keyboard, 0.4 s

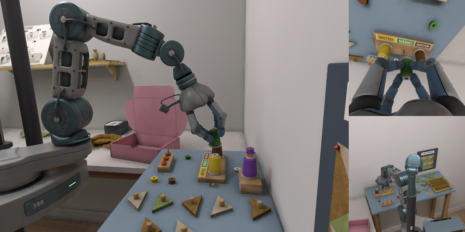R 109 190 669, 43 90 0, 64 -31 70, 29, tips 0 -24 157, 23 0 158, 0 23 157, -25 0 158. Base. Camera 301, -1 20 98, 100 5 0

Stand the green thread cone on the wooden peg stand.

> d3 f16 s8 x15
